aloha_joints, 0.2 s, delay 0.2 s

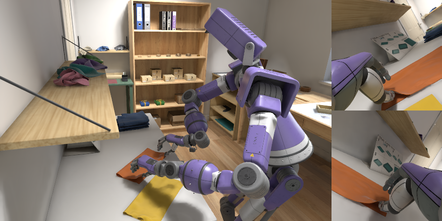R joints 85 16 -119 108 -11 -110 128, 458 -30 840, 58 -8 -81, 78 -26 57, 27, tips 15 26 124, 21 67 125, 4 68 125, -13 68 122. L joints 35 48 -38 100 21 -8 30, 534 166 840, 48 -33 -82, -75 34 -57, 27, tips 15 -26 124, 21 -68 126, 4 -68 125, -13 -68 122. Torso joints 456. Base. Camera 324 1064 1460, 10 -94 -33, -99 -12 2
[0.607, 0.842, -0.671, 1.740, 0.372, -0.142, 0.520, 0.28, 0.015, -0.026, 0.124, 0.021, -0.068, 0.126, 0.004, -0.068, 0.125, -0.013, -0.068, 0.122, 1.479, 0.283, -2.085, 1.890, -0.190, -1.920, 2.230, 0.28, 0.015, 0.026, 0.124, 0.021, 0.067, 0.125, 0.004, 0.068, 0.125, -0.013, 0.068, 0.122, 0.456, 0.000, 0.000, 0.000]

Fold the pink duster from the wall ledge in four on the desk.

[0.518, 0.880, -0.607, 1.815, 0.362, -0.153, 0.533, 0.28, 0.015, -0.026, 0.124, 0.021, -0.068, 0.125, 0.004, -0.068, 0.125, -0.013, -0.068, 0.122, 1.466, 0.255, -2.102, 1.932, -0.190, -1.991, 2.240, 0.28, 0.015, 0.026, 0.124, 0.021, 0.067, 0.125, 0.004, 0.068, 0.125, -0.013, 0.068, 0.122, 0.456, 0.000, 0.000, 0.000]
